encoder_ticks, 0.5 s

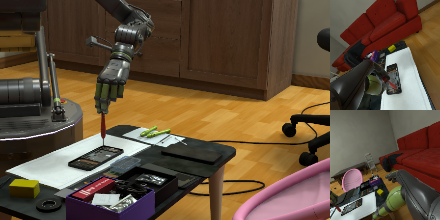R joints 30 38 -24 82 101 -42 1, 579 -169 519, 6 86 -50, 97 6 22, 96, tips 15 -12 123, 21 106 124, 4 106 125, -13 107 122, -28 104 102. L joints 19 46 -25 95 59 -50 -8, 513 266 391, 9 -13 -99, -89 44 -14, 0, tips 14 -40 124, 24 -56 126, 6 -54 125, -11 -43 56, -22 -42 51. Torso joints 13. Camera 1878 70 796, -93 25 -28, 25 97 2
2385,2479,1770,2979,3195,1574,2059,96,15,-12,123,21,106,124,4,106,125,-13,107,122,-28,104,102,2265,2568,1765,3128,2719,1481,1958,0,14,-40,124,24,-56,126,6,-54,125,-11,-43,56,-22,-42,51,13

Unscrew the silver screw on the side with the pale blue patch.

2385,2479,1769,2979,3195,1574,2059,96,15,-12,123,21,106,124,4,106,125,-13,107,122,-28,104,102,2186,2442,1829,3247,2262,1344,2420,0,15,-48,122,22,-50,123,6,-51,123,-11,-44,56,-22,-42,51,13
